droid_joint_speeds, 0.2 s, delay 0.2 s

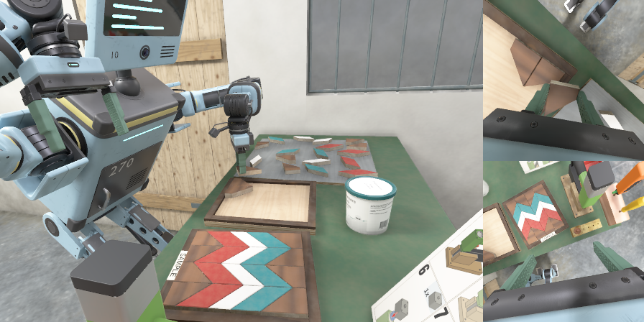R joints 163 66 -77 120 -70 115 -123, 399 -332 331, 33 -8 -94, -1 -100 8, 110. L joints 133 46 -93 127 96 -89 -66, 416 173 72, -1 0 -100, -56 83 0, 53. Torso joints 264. Base. Camera 814 -640 444, -41 84 -36, 91 41 -7

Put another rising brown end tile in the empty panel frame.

[0.00, 0.00, 0.00, 0.00, 0.00, 0.00, -0.01, 0.00, -0.06, -0.67, 0.07, -0.42, 0.00, -0.05, -0.24, 0.54, -0.001, 0.000, 0.000, 0.00]
